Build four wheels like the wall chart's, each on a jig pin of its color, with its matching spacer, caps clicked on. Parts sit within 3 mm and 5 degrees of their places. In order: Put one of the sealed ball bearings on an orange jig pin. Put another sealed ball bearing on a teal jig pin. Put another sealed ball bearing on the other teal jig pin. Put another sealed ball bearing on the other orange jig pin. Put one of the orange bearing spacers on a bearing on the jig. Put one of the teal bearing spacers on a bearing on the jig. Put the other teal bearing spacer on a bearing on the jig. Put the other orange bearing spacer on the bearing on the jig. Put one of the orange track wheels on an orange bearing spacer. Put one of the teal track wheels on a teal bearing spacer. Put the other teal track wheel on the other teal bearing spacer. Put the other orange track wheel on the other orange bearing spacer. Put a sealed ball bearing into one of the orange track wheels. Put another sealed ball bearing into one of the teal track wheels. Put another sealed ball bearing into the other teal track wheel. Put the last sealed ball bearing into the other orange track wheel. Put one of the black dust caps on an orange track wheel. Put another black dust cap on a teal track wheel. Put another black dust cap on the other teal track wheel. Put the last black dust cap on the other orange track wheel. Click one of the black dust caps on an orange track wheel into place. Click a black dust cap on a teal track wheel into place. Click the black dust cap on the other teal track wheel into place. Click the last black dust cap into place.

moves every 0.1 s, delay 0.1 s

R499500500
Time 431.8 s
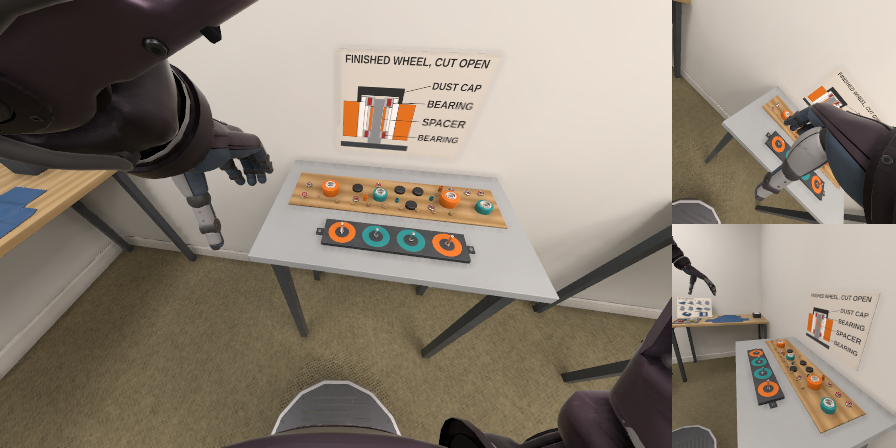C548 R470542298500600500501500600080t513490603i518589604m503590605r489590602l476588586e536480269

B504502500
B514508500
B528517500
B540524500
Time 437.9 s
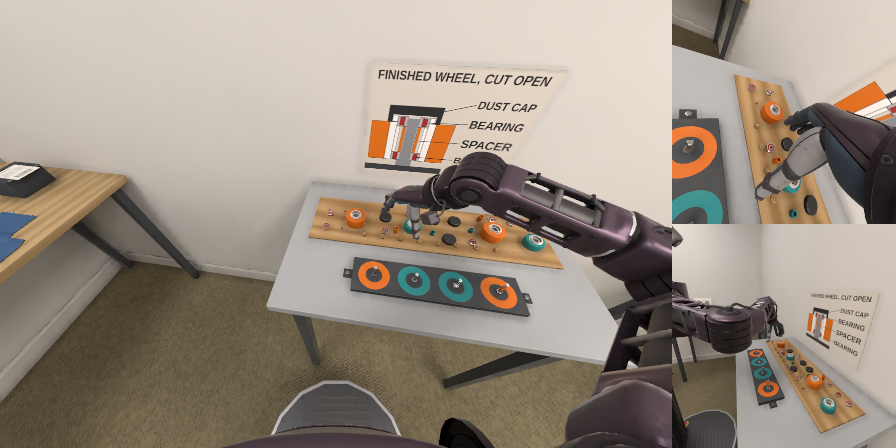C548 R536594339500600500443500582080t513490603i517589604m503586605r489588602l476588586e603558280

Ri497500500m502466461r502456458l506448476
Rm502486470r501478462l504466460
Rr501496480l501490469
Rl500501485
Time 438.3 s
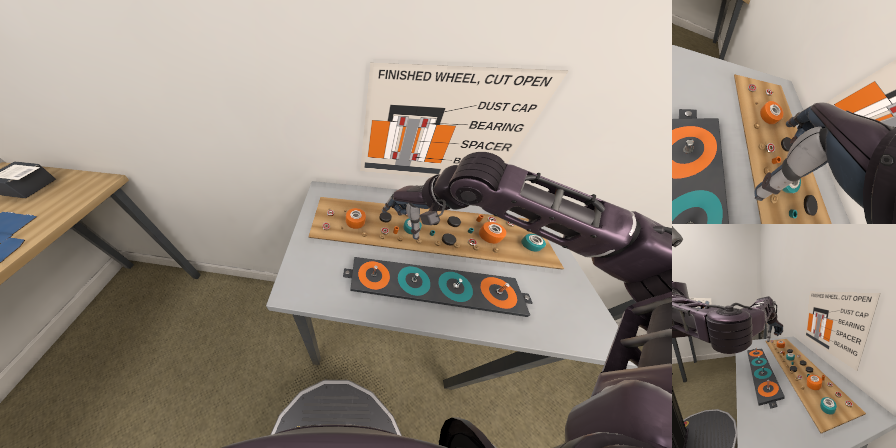C548 R536594339500600500443500582061t513490603i513589604m505538567r491534565l482532566e603558280

Rr500500498
R498499503t500508501i499492500r500501496
R498499509500501500500t500512496i500488495
R497502520500502500500t500512494i500487491r500500498
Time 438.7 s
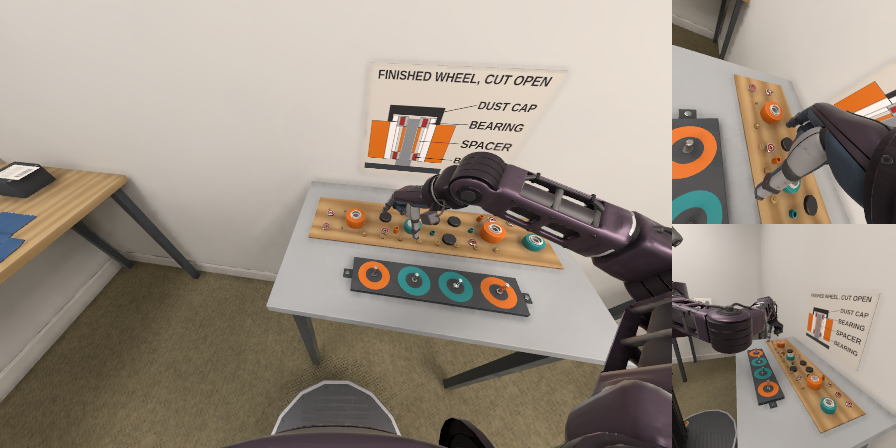C548 R536594339500600500443500582057t513491604i513586605m506537563r491533558l482533551e603558281

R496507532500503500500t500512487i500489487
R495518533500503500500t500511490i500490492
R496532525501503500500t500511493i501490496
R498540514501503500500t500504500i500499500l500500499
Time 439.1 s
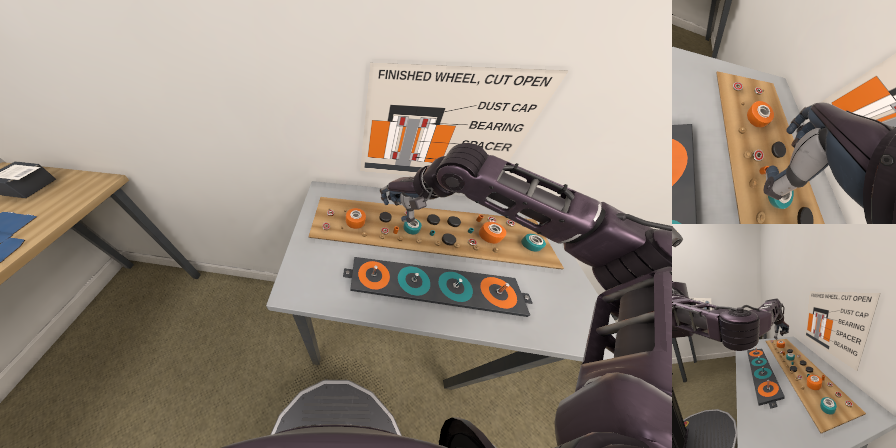C548 R535598350500600499446501584031t513509593i513568592m506537563r491534556l482533551e598560287

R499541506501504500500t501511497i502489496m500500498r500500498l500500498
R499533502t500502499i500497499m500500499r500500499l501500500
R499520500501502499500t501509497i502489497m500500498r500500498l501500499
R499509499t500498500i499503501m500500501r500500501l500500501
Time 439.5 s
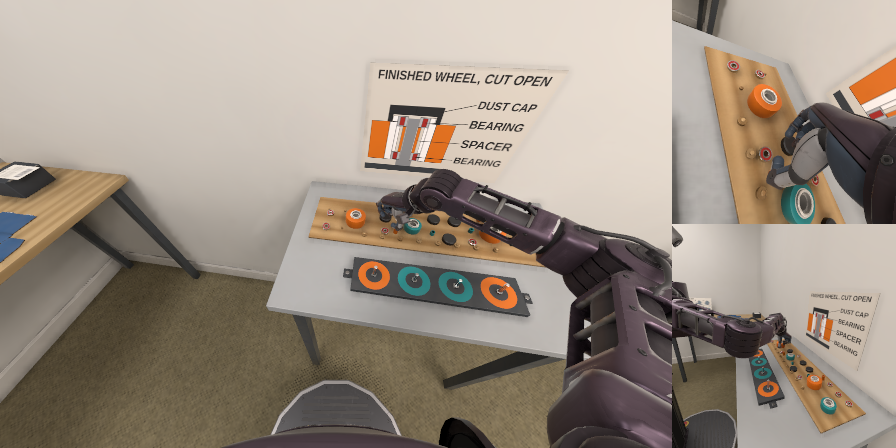C548 R534613354500600500449500586016t514519590i514558590m506537561r492534555l482533549e595568288

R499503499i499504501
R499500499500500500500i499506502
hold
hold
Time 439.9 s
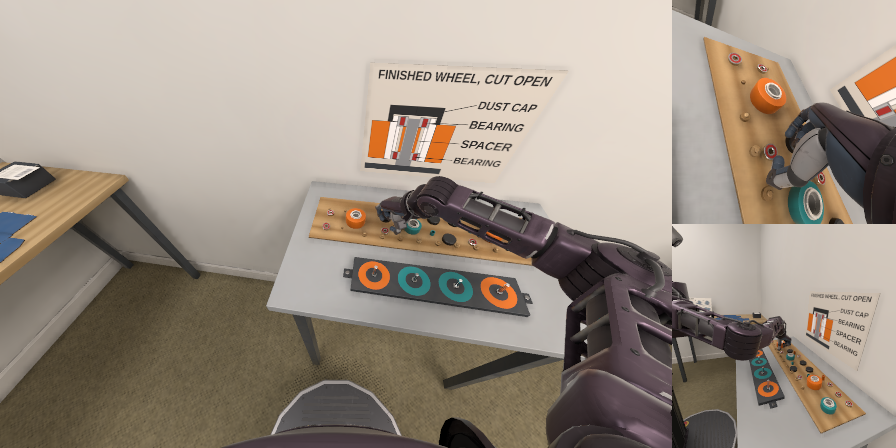C548 R534616354500600500450500587019t514517590i514561591m506537562r492534555l482533550e595569288

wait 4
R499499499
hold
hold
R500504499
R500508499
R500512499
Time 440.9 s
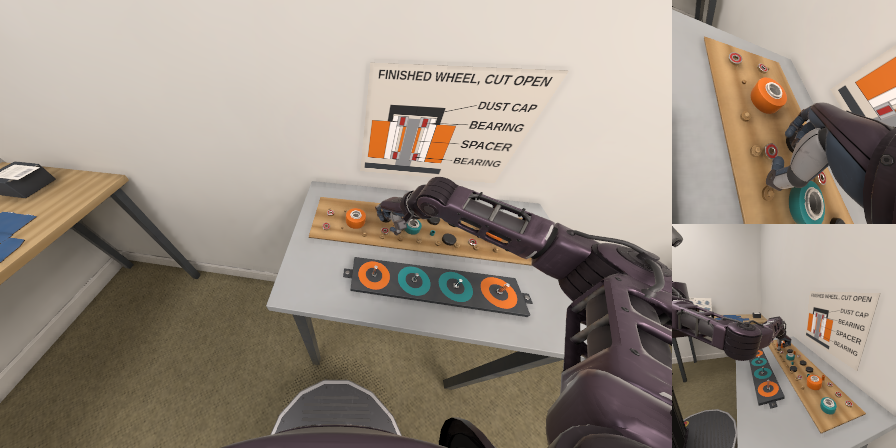C548 R534617354500600500450500587020t514517590i514562592m506537562r492534555l482533550e595569288

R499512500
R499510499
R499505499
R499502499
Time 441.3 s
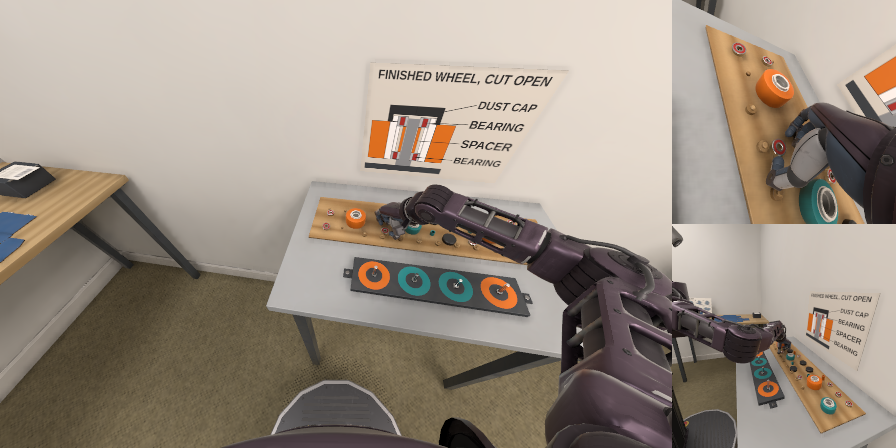C548 R535621354500600500450500587020t514517590i514562592m506537562r492534555l482533550e594571287

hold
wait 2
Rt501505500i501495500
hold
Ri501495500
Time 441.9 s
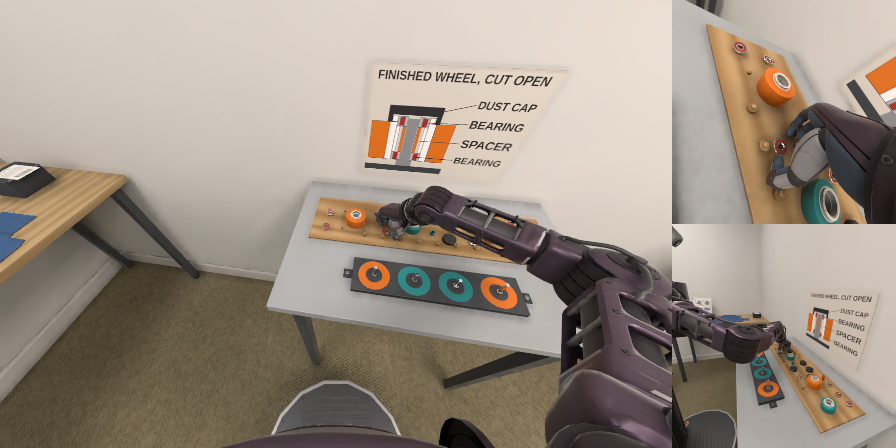C548 R534622354500600500450500587018t514518590i514561592m506537562r492534555l482533550e594572287

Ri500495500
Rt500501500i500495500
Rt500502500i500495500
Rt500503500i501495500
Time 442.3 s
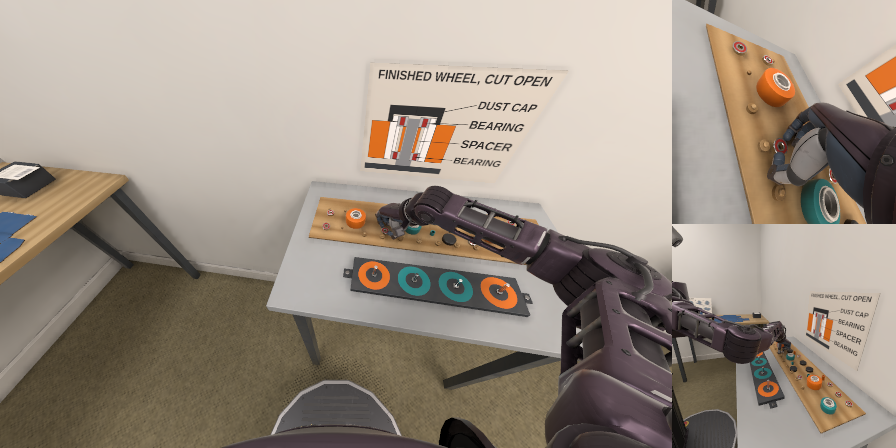C548 R534622354500600500450500587010t515522590i515554592m506537562r492534555l482533550e594572287

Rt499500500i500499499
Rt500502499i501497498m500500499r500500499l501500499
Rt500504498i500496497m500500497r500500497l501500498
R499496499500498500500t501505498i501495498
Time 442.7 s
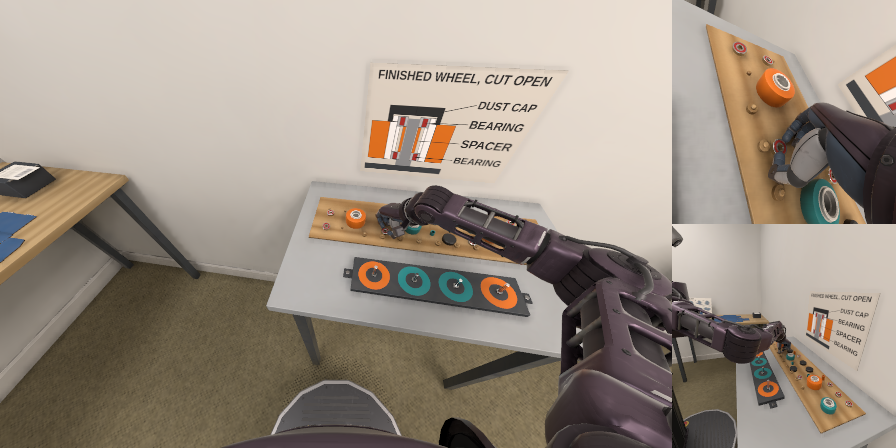C548 R535622354500600500450500587009t514523591i515552591m506537562r492534555l482533550e594572287

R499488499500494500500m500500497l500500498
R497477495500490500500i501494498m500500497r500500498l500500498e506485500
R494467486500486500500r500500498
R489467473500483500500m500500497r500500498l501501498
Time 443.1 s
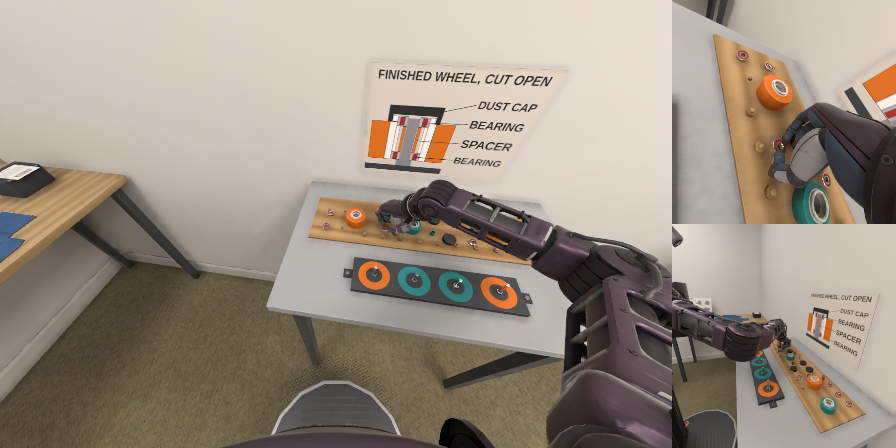C548 R534617353500600500444500583008t515524591i515553592m506537558r492533552l482533547e595568287

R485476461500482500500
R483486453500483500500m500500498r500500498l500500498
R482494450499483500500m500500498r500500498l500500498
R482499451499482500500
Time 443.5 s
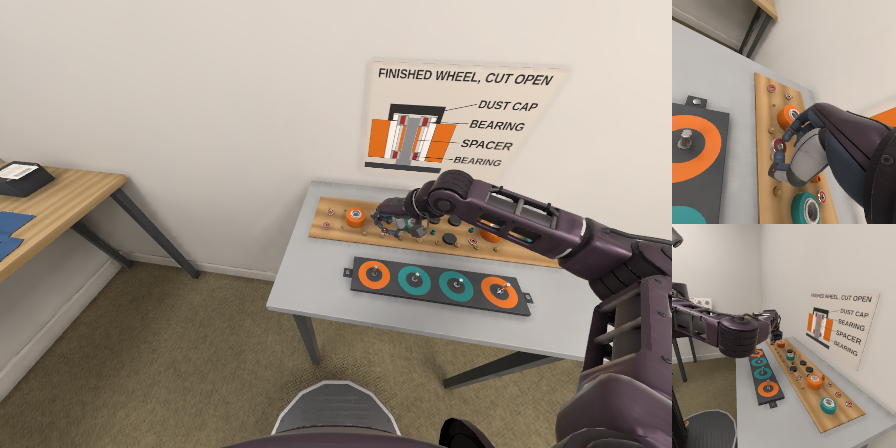C548 R529606340500600501426500567008t515524591i515553592m506537555r492533550l482534545e600563284

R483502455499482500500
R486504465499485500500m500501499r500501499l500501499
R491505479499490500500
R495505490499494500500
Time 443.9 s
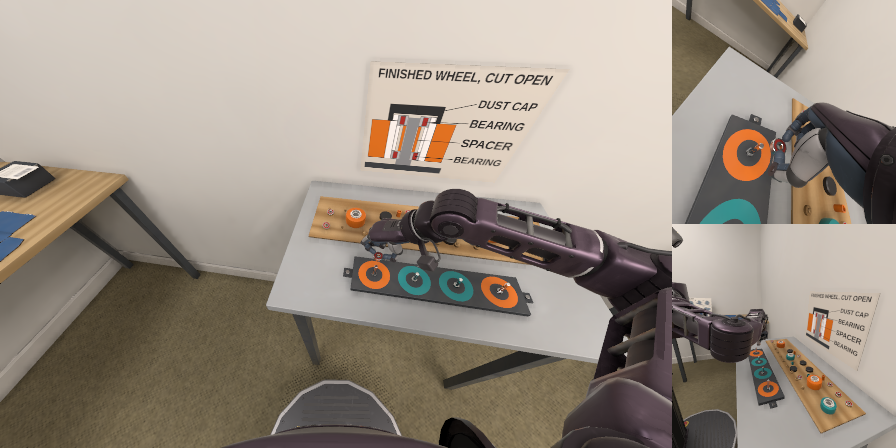C548 R523607322500600501412500547008t515524591i515553592m506537554r492534549l482534544e602564280

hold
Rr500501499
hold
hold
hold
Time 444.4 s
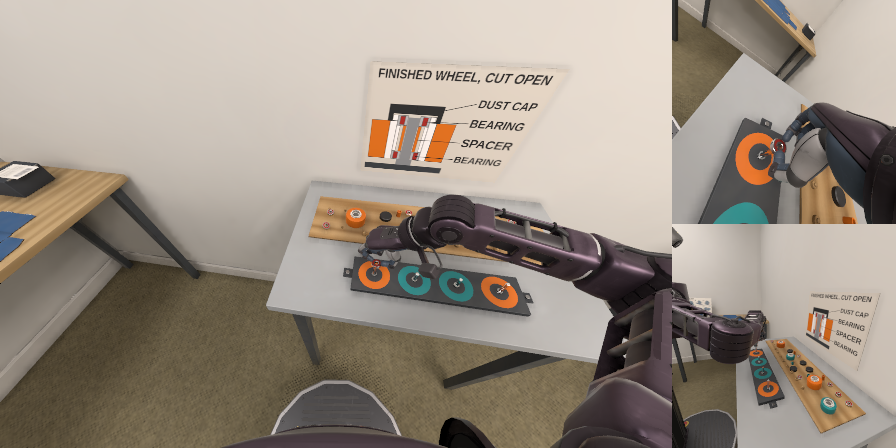C548 R522608320500600500410500543009t515524591i515553592m506538553r492535547l482535543e602564280

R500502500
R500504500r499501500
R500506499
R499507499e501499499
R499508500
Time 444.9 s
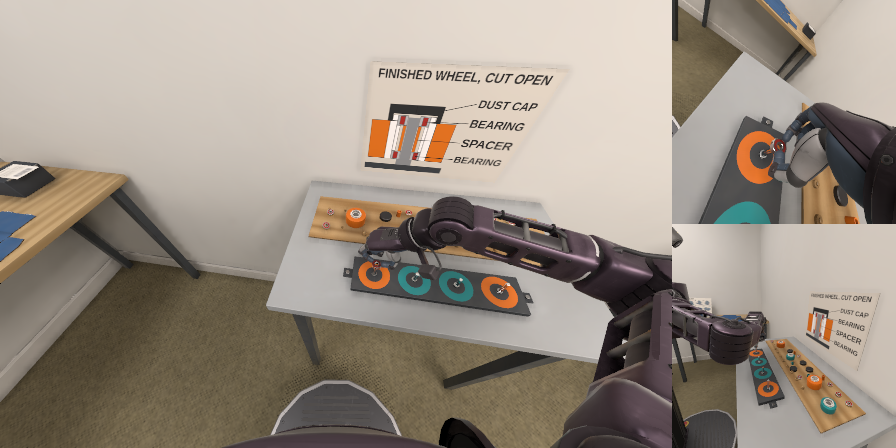C548 R522610320500600500410500543009t515524591i515553592m506538553r491536547l482535543e602565280

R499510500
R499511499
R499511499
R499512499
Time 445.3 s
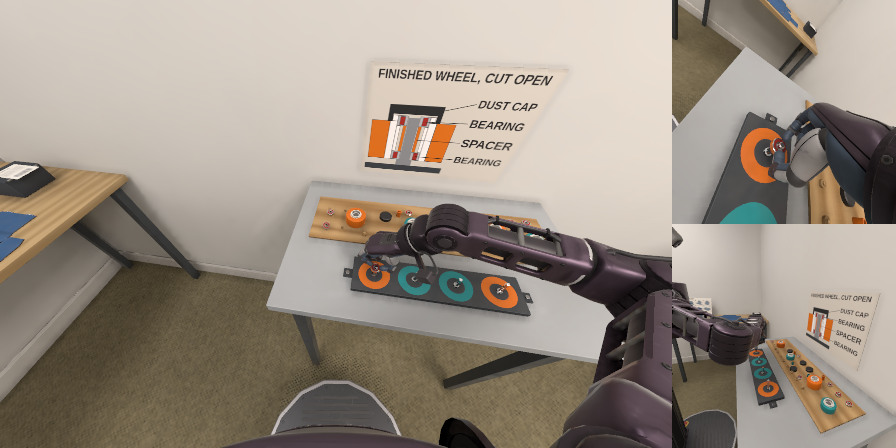C548 R522614320500600500410500543009t515524591i515553592m506538553r491536547l482535543e602566280

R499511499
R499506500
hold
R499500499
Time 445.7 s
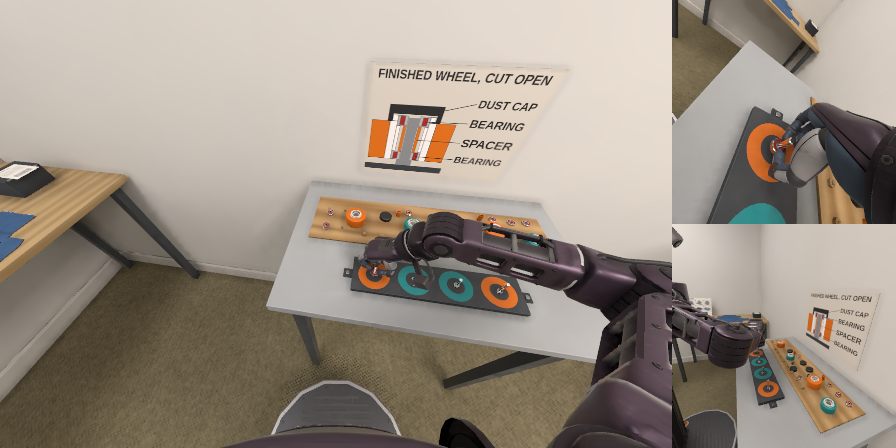C548 R522618320500600500410500543009t515524591i515553592m506538553r491536547l482535543e602568279

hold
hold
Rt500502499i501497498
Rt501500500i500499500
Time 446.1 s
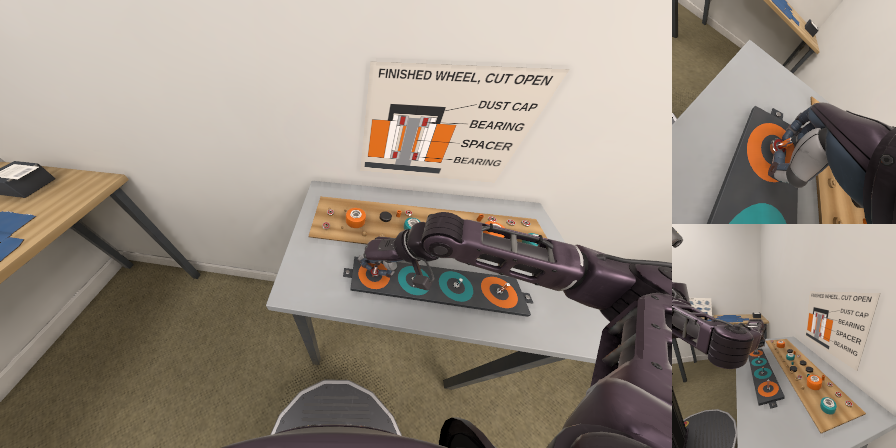C548 R522618319500600500410500543009t515524591i515553592m506538553r491536547l482535543e602568279

Rt500498500i500502500
Rt499495501i499505500
Rt499492500i499510500m500499502r500500501l500500501
Rt499495500m500499505r500499504l500499503
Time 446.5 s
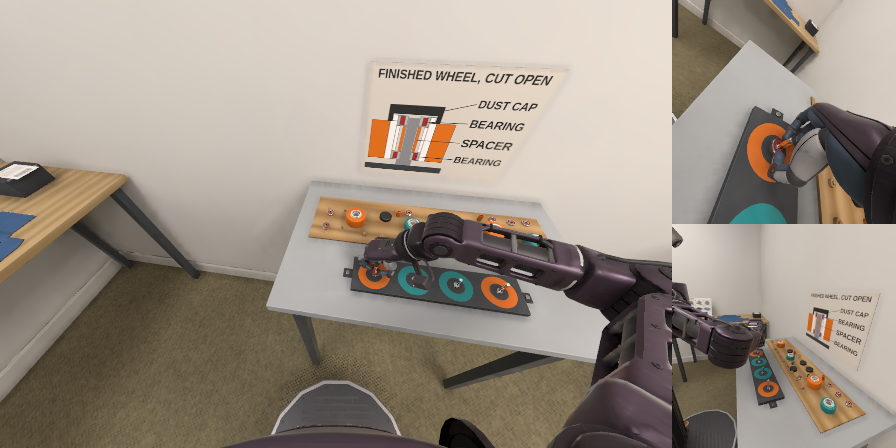C548 R522618319500600500410500543012t515522591i515555592m506538553r491536547l482535543e602568279

Ri500504499m500498506r500499503l500499502
Rm500499506r500499505l501499504
R499495500r500499504l500500503
R499487500m500501503r500499504
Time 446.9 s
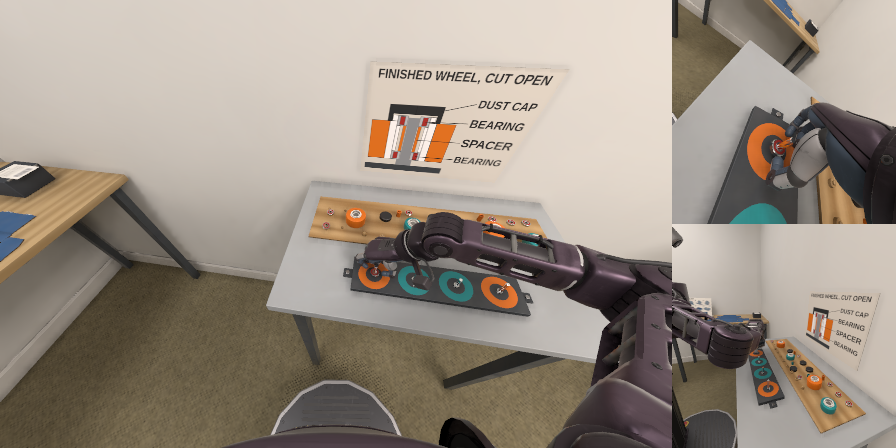C548 R522618319500600500410500543020t514517591i514562591m506536559r491534551l482534546e602568279

R503480507500501500500r500500502l500500501
R511478518500504500500
R519482531500505500500l501500501
R524490540500506500500
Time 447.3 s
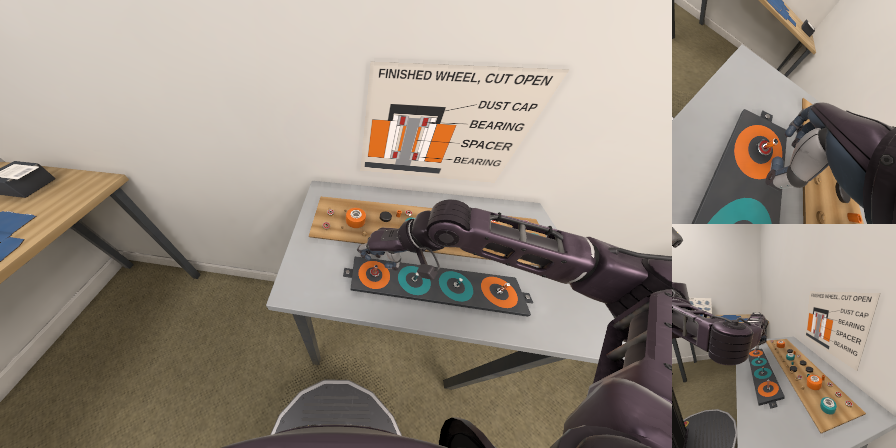C548 R524611323500600500411500545020t514517591i514562591m506537562r491534555l482534549e603565280

R527498544500506500500l500500501
R528500545501506500500l500499501
R529500546501505500500
R528499546501506499500
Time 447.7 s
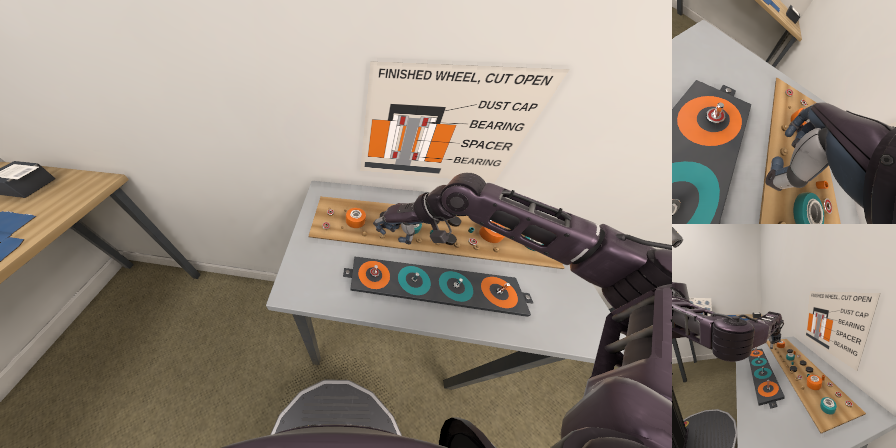C548 R535609340500600499415500552020t514517591i514562591m506537562r491534555l482533550e601564282

R528500546501506499500
R528501545501506499500e485498518
R526505542501506500500
R523511538501506499500
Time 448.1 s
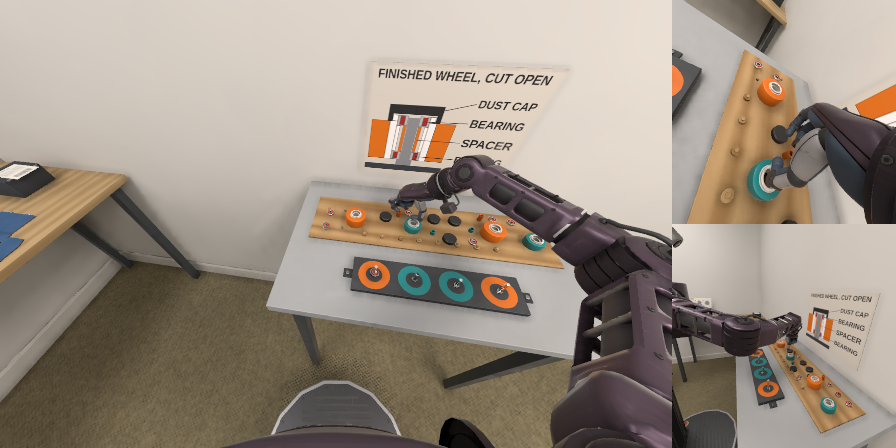C548 R547609360499600499419500559020t514517591i514562591m506537562r491534555l482533550e596564288

R517516528500505499500
R509514514500504499500
R503509504
hold
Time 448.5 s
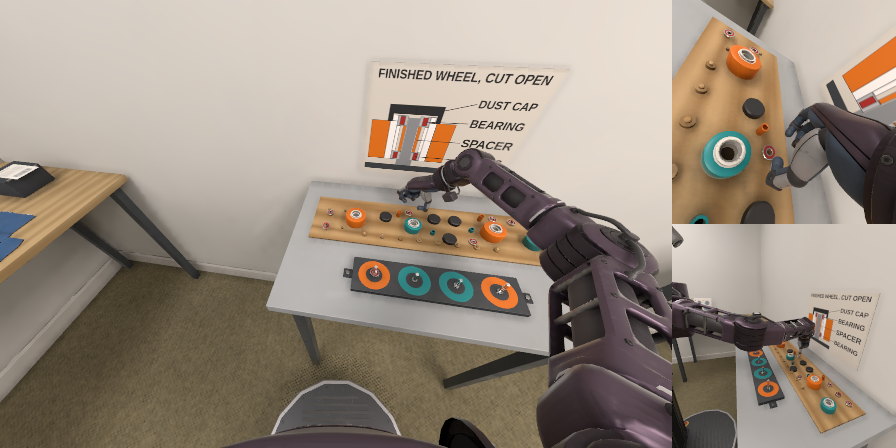C548 R555614371499600499423500564020t514517591i514562591m506537562r491534555l482533550e589566294

R499501499
hold
hold
hold
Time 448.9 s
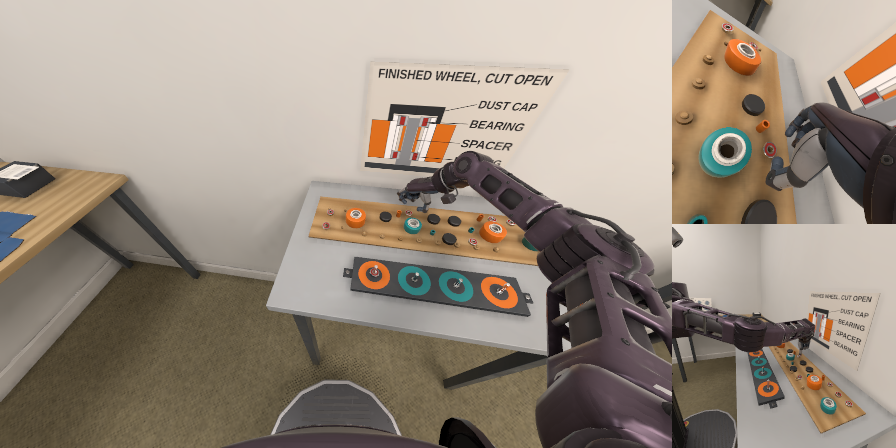C548 R555615372500600499424500564020t514517591i514562591m506537562r491534555l482533550e589567294

R498503498
R497508498
R497511498
R498511499
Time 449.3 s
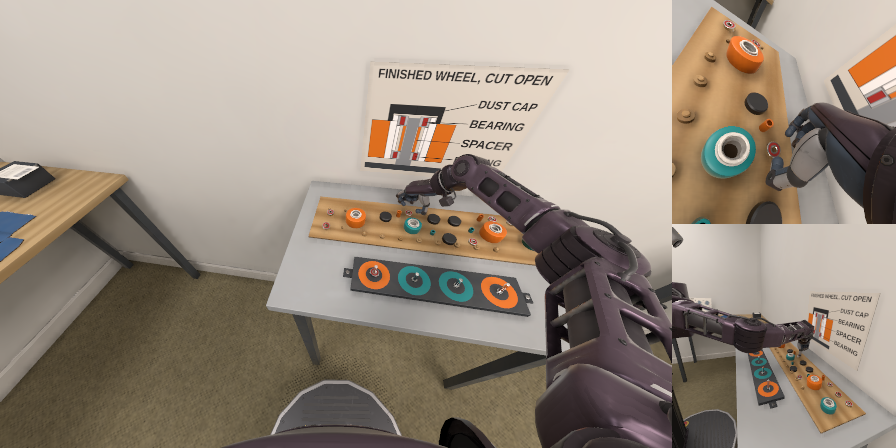C548 R554618371500600499424500564020t514517591i514562591m506537562r491534555l482533550e589567294

R499509499
R499506499
hold
hold
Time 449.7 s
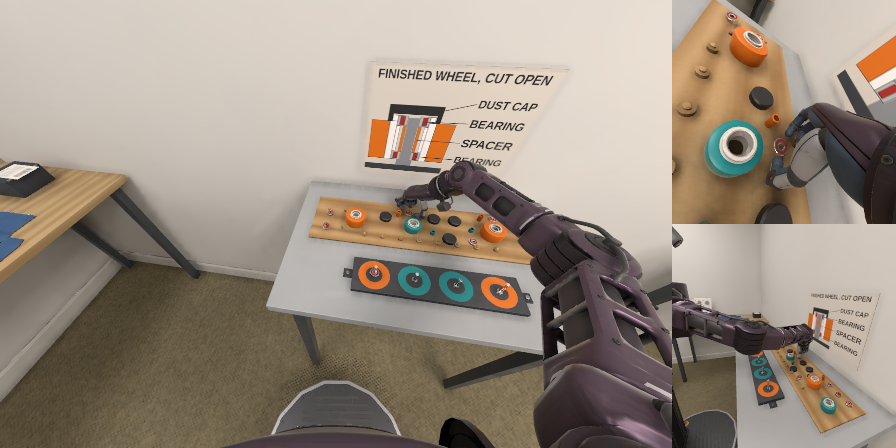C548 R554621371500600499424500564020t514517591i514562591m506537562r491534555l482533550e588570294

hold
Rt500505499i500495500
hold
Rt500505500i500495500
Ri500495500
Ri500495500
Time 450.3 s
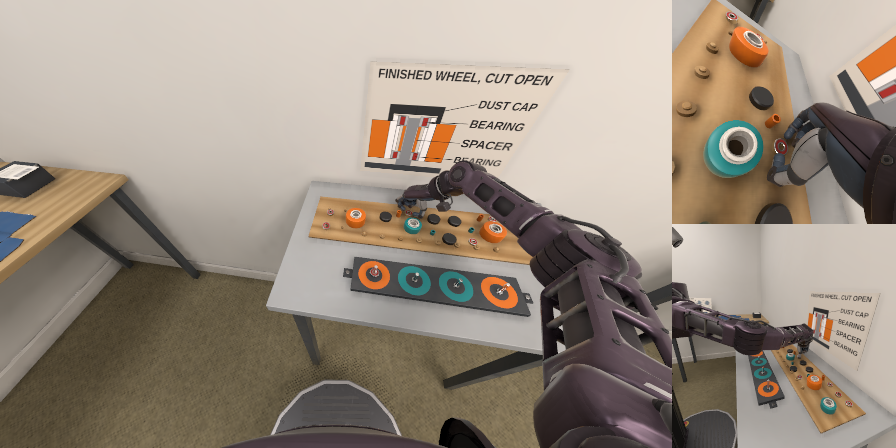C548 R554621371500600499424500564013t514521590i514557591m506537562r491534555l482533550e588570294

Rt501502500i501495500
Rt501503500i501495500
Rt500500499i500499499
Rt500503498i501497498m500500498r500500499l501500498
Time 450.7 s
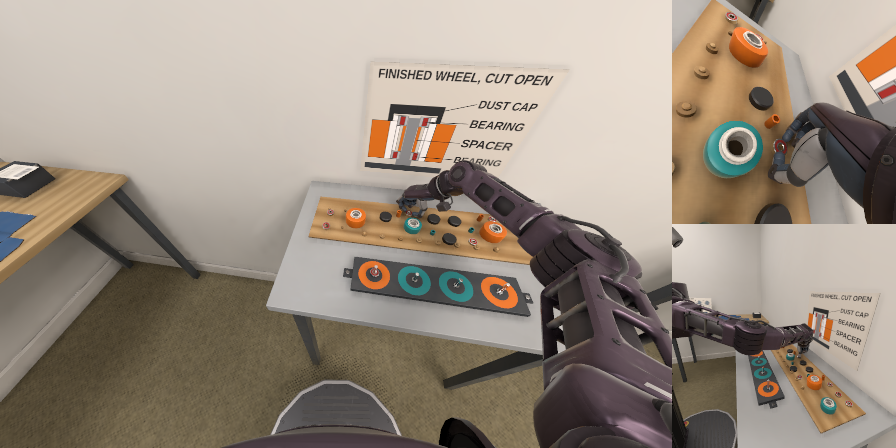C548 R554621371500600500424500564009t514523591i515552592m506537562r491534555l482533550e588569294

Ri500497498m500500497r500500497
R499496499t500505499i500496499l501500498
R499488499t500505498i501494498m500500497r500500498l501500498
R498477494500499500500r500500498
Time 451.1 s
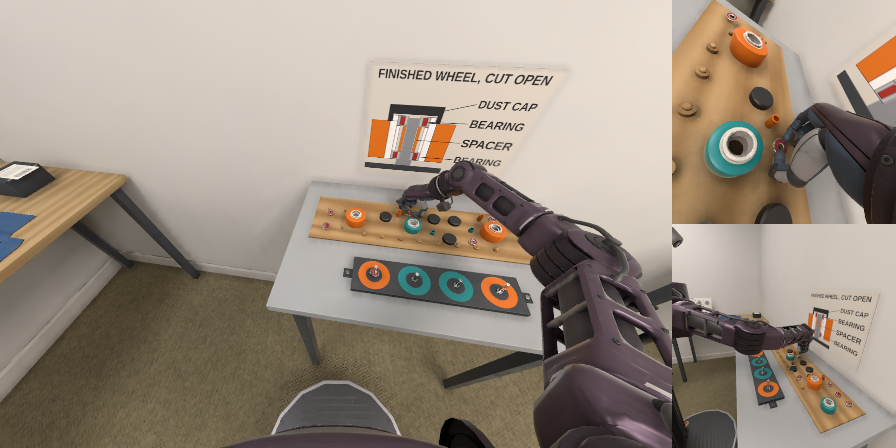C548 R554621371500600499424500564009t514523591i515553592m506537560r491534553l482533548e588569294

R497466484500498500500m500500497r500500498l500500498
R495464472501498500500e525482481
R493471460500498500500i501493497m500500497r500500498l500500498e529483473
R491481452
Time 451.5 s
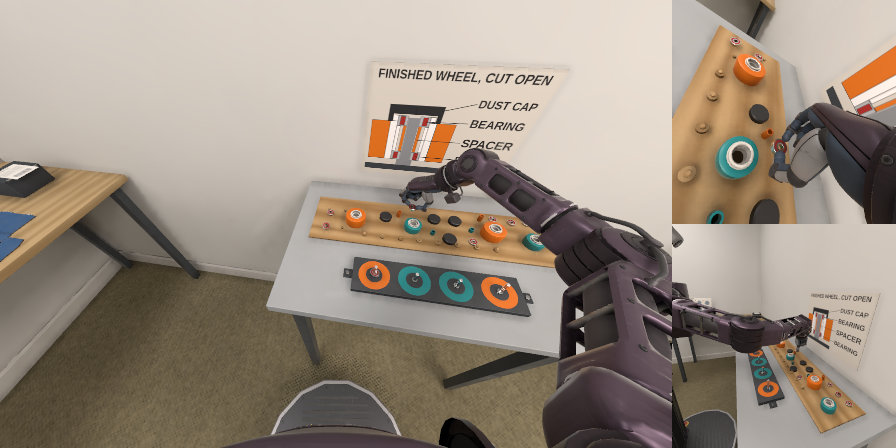C548 R553609366500600500422500563009t514524591i515553592m506537556r492534551l482533546e594564290

R491489449499498500500m500500498r500501498l500501498
R491495447
R491498446500498501500m500501498r500501498
R490500446499498501500
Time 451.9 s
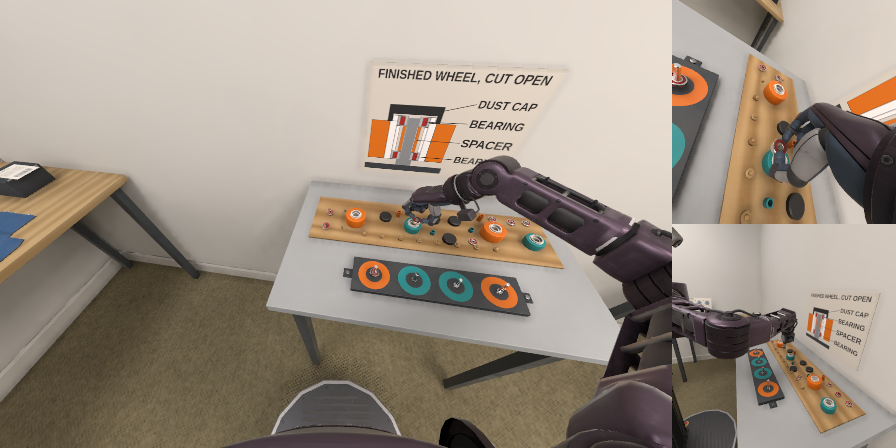C548 R550604346501600500421500561009t514524591i515553592m506537554r492534549l482534544e605560277

R490501447499498500500
R490506450499498500500
R491513455499498500500
R494516467499498501500
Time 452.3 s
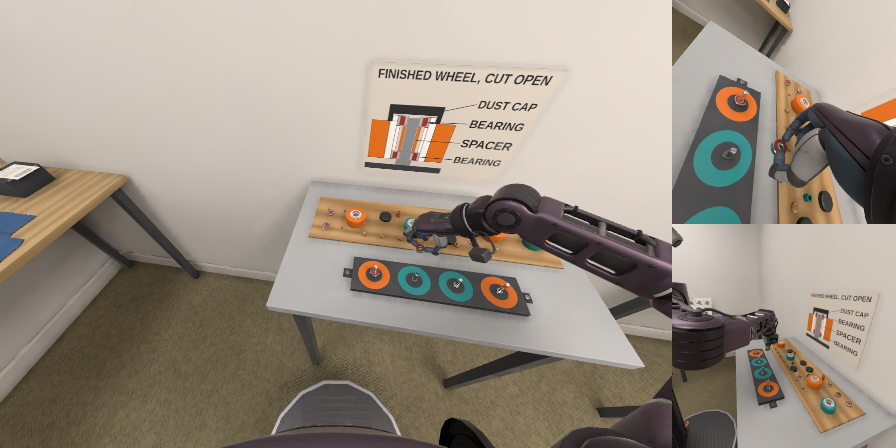C548 R547605325501600501420500560009t514524591i515553592m506538552r492535548l482534543e612558264

R496514483
R498509494500499500500
hold
R499501500499499500500
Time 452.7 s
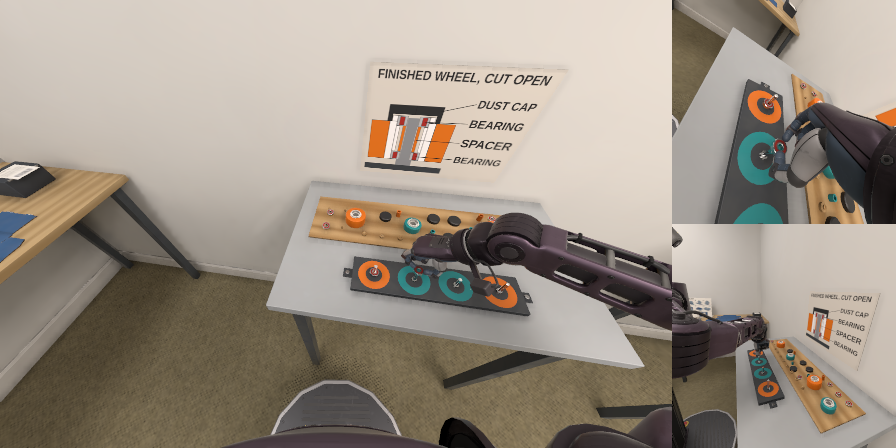C548 R546610316500600500419500558009t514524591i515553592m506538552r492535548l482534543e613559259

hold
hold
hold
hold
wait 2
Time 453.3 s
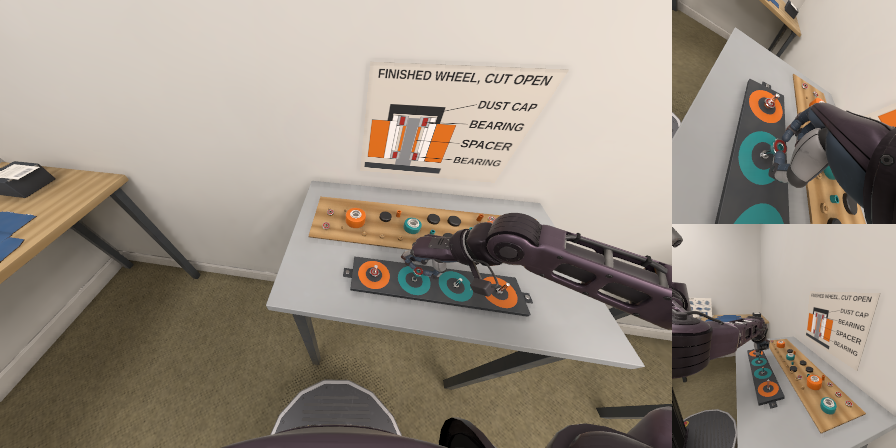C548 R546610316500600500418500557009t514524591i515553592m506538552r492535548l482534543e613559259

R499500500
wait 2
R499502500
R499504500
R499506500
R499506499
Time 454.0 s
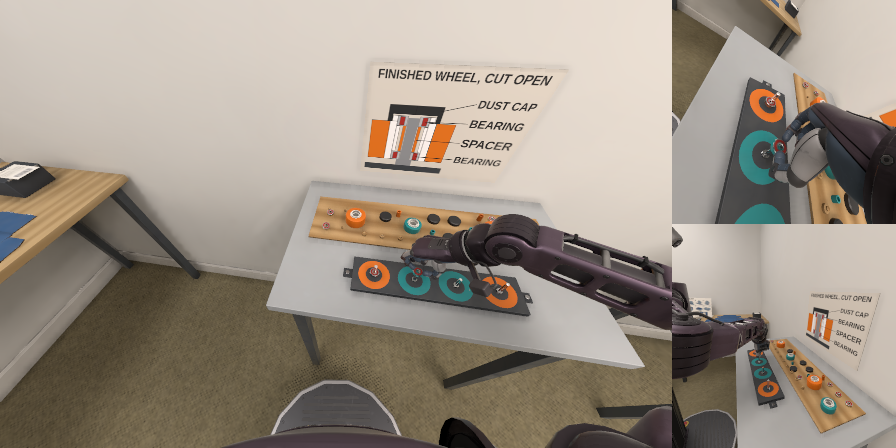C548 R546612316500600500418500557009t514524591i515553592m506538552r492535548l482534543e613559259

R499508499
R499511499
R499513500
R499512500
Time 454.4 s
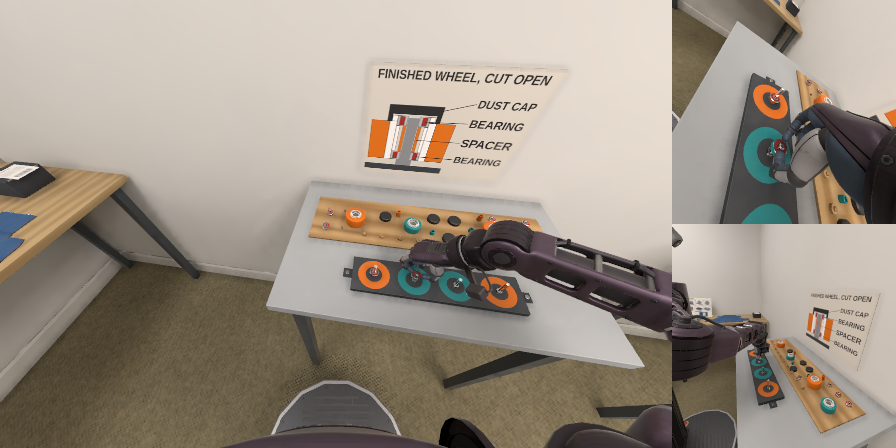C548 R546615316500600499418500557009t514524591i515553592m506538552r492535548l482534543e613560259

R499507500
hold
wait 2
Rt500502499i500497498
Rt500500499i500499500
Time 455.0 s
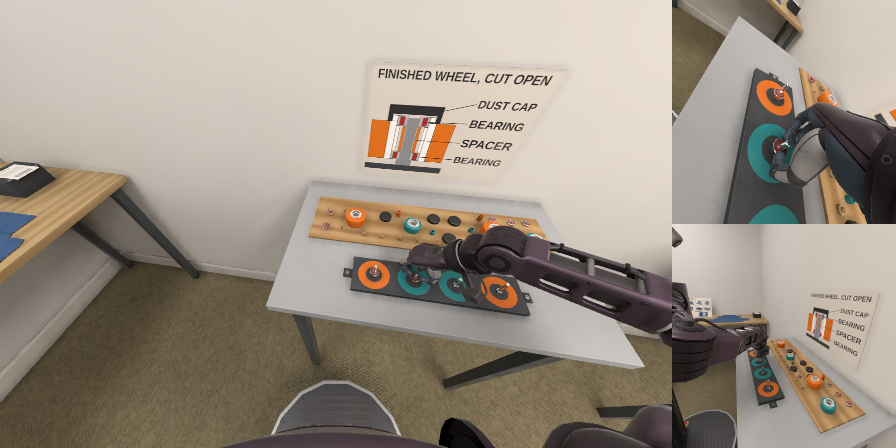C548 R546618316500600500418500557009t514524591i515553592m506538552r492535548l482534543e613561260

Rt500498500i500502500
Rt500495501i500505500
Rt499492500i499510500m500499502r500500501l500500501
Rt499495500i499507500m500499505r500498503l500499503
